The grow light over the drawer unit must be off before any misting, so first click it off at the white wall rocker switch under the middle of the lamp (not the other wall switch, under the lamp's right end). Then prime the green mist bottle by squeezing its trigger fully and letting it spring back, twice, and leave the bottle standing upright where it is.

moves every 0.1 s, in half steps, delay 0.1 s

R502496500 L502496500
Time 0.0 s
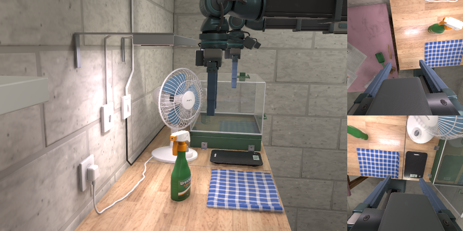C511 R559535579500600500516500599080e584472574 L523535448500600500516500599080e549472450

R493496493501498504500 L506496509501502504500
R478496481500494512500 L510496521504506511500
R462494468500490522500 L515494540508512521500
R449490454501488528500 L519490553509516527500
R440486446500486533500 L523486563509518531500
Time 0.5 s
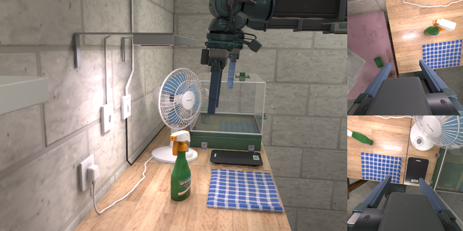C511 R553534574490599500511501599080e585472571 L525535453491599504522498597080e555472453

R437482444500486535500 L524482567512518532500
R439478442500486535500 L526476569512518532500
R441474439500486535500 L528472568512518532500
R442468437500484535500 L532468569512518532500
R444464437500484535500 L535466571512518532500
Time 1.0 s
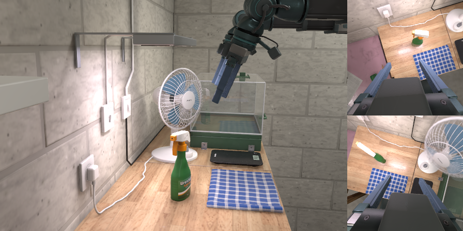C511 R535529557459591497496502600080e587472558 L532529472462591518540498592080e581472462

R454466443501488530500 L534466565509516529500
R463470452500490524500 L527470552508512523500
R478478469499494516500 L518478533507508515500
R492488487499496508500 L509488515
hold
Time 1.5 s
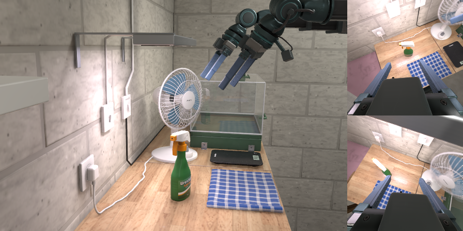C511 R527523546443582493488500599080e588472551 L538523483450582528548500588080e595472467

hold
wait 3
R506496501 L506498501
hold
hold
hold
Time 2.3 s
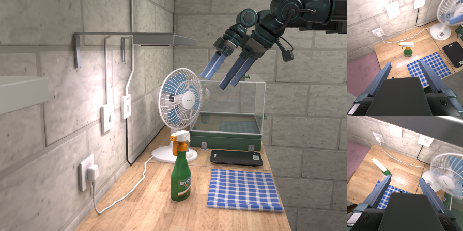C511 R527523547443582493488500599080e588472552 L538523484450582528548500587080e595472467

hold
R502502500 L502500500
R504508499e500512500 L504508499e500512500
R504516499e500520500 L504516499e500520500
R502524502e500528500 L502526502e500528500
R502532502e500536500 L502534502e500536500
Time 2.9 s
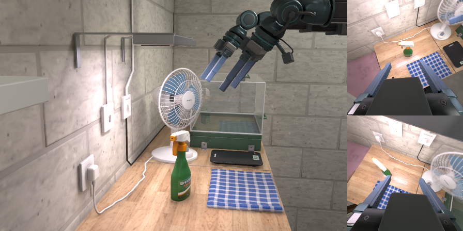C511 R527526547443582493488500599080e588475552 L538526483450582528548500587080e595475467

R502540502e498542500 L502540502e498542500
R504548499e496544499 L504546499e498544500
R504554499e492546499 L504554499e494546503
R502556500e492546499 L502556500e492546503
R502552502e496546499 L502554502e494546503
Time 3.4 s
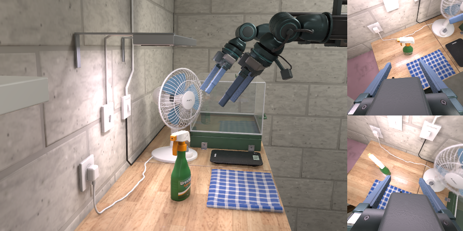C511 R527538547444583493488500599080e587487552 L538538484451583527548500587080e594487467

R502552502e498546500 L502552500e498546500
R504550499e500546500 L504550499e500546500
R502552500e498546498 L502552500e498546500
R502552500e498546498 L502552500e498546500
R502552502e498546500 L502552500e498546500
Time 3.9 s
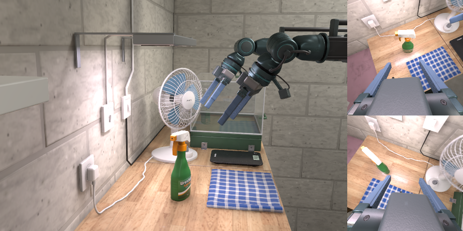C511 R527551547445583493488500599080e587500551 L538551484451583527548500587080e594500467

R502552502e500546500 L504552501e500546500
R504552499e498546500 L504552501e498546502
R504552499e500546498 L502552500e498546500
R502552500e498546500 L502552500e498546500
R502548502e500546500 L502550500e500546500
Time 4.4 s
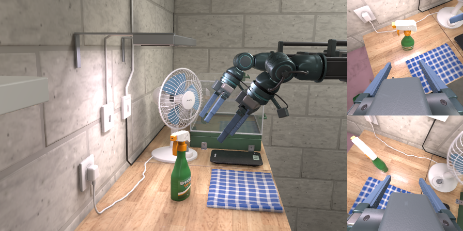C511 R527563547445583493488500599080e587512551 L538563484451583527548500587080e594512467

R502550502e500546500 L502550502e500546500
R504550499e500546500 L502550500e500546500
R502554500e496546499 L502552500e498546500
R502552500e498546498 L502552500e498546500
R502550502e500546500 L504550501e500546500
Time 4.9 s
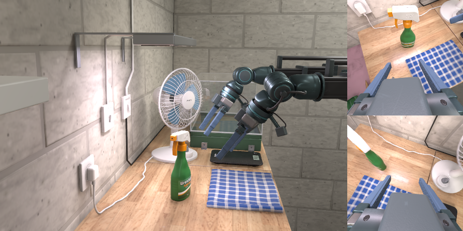C511 R527576547445583493488500599080e587525552 L538576484451583527548500587080e594525467

R502550502e500546500 L504552501e500546500
R502552500e498546500 L502552500e498546500
R502552500e498546498 L502552500e498546500
R502552500e500546498 L502552500e498546500
R504550499e500546500 L502550500e500546500
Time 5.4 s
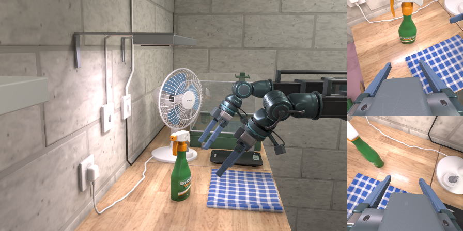C511 R527587547445583493488500599080e587535552 L538587484451583527548500587080e594535467

R502550500e500546500 L502550500e498546500
R502550500e500546500 L502550500e500546500
R502546502e502546500 L502546502e502546500
R502538502e508546501 L502538502e506546499
R502530502e506536501 L504530499e506536497
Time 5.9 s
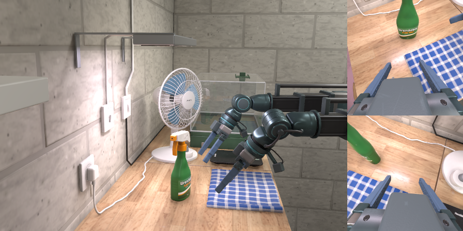C511 R527600547444582493488500599080e588550552 L538600484450582528548500587080e595550467

R504518499e502524500 L504518499e502524500
R504508499e500510500 L502508500e500510500
hold
hold
hold
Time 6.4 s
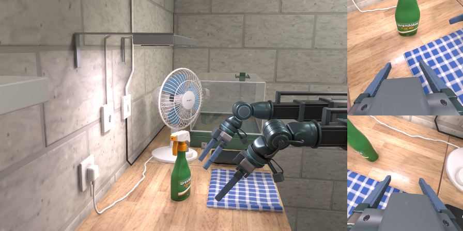C511 R527604547443582493488500599080e588553552 L538604484450582528548500588080e595553467

R476486492497498509480 L497492505501500504500
R450474482497498517460 L489486508503500508500
R422460473494496525500 L482480511506502511500
R407448467494494534460 L476474512507502515500
R400438465492492536460 L474472515507502517500
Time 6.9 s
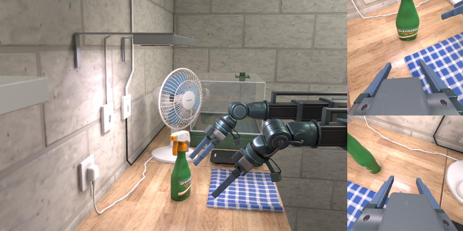C511 R516599543433573489486501599056e584553550 L535602485445578531549500587080e595553467

R402432462490492538460 L476470516507502517500
R406428462490492538466 L478468516507502517500
R410424463491492540500 L478468516507500517500
R415420464491492540500 L478466514507500517500
R420418463491494540500 L480466514509502517500
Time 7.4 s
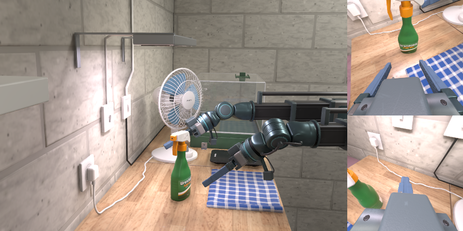C511 R488580532413543478477503597000e568553547 L528594490434566536550502587080e595553468

R427414464491494540500 L482466513509502517500
R433414465492492538500 L482464513507502517500
R444422471492492536500 L484468513507502515500
R455428475493494532500 L488470510506502513500
R464434478493496528500 L487470508506500513500
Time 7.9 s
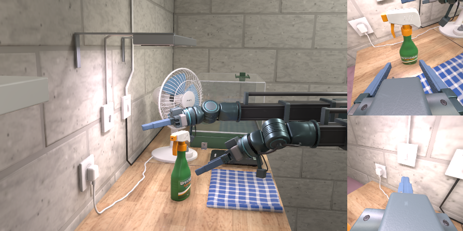C511 R471561524405513471471501596000e556553544 L523587493426554541551503586080e594553467

R468440481494496525500 L488466510507500515500
R475448484496496521500 L488466510507502515500
R486462490496496515500 L490470510504502513500
R495476495497498509500 L493476505504500510500
R500486498 L499484504503500506500
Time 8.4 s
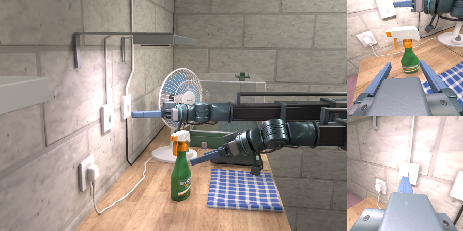C511 R465552520405497468468500595000e550553542 L520580495421543544551505586080e594553468

R502492500500500502500
R502494500
hold
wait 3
R502496500 L500496502
hold
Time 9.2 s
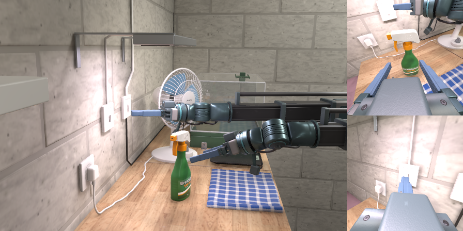C511 R465551520405496468468500595000e550553542 L519580495421542545551505586080e594553468

hold
hold
R481494493
R457494487
R442494484
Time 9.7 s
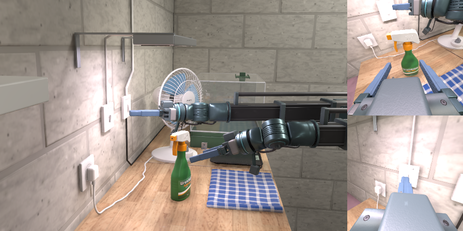C511 R461551518405496468468500595000e545553540 L519579495421542545551505586080e594553468

R446494483500500500500
R459494487
R474496490500500500500
R483496495
R489494496
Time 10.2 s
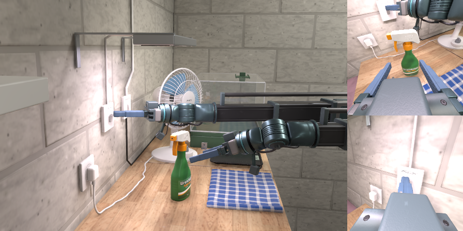C511 R451551515405496468468500595000e535553538 L519579495421542545551505586080e594553468

R487496496
R487496494
hold
hold
R508496501500498500510 L489498506
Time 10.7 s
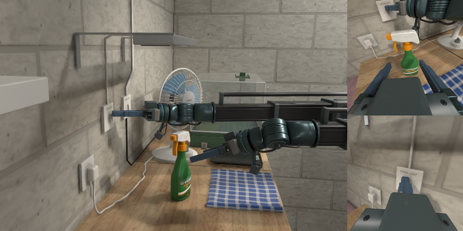C511 R450551516405496468468500595000e534553538 L519579495421542545551505586080e594553468

R530498509500500500524 L476498512500502500500
R555506527501502496500 L461496521
R572514542503506491540 L456494526500502502500
R566528551504508485531 L456494528
R552538552505510481500 L458496526
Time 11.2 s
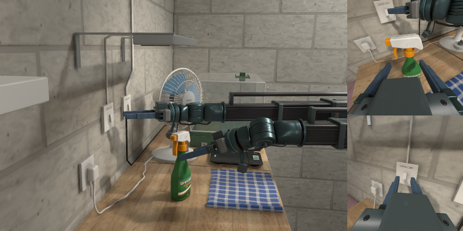C511 R461553521404500471471500596038e544553541 L511579499421542546552505585080e587553470

R542542554504512479523 L463496523
R542542554504514479500 L471496519
R542542554504514479519 L480496514
R539538548505512481500 L484496513
R533530541504510485500 L488496510
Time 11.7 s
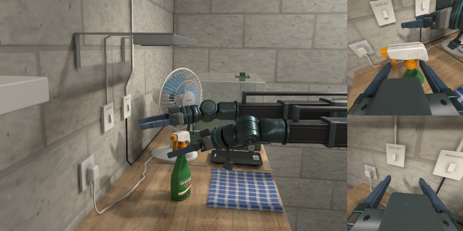C511 R472565535403518481481500598080e556553547 L502579504421541546552505585080e578553474

R520516523503506491500 L493496507
L498496502
hold
R502498500 L502496500500500500460
L502496500500500500460
L502496500500500500460
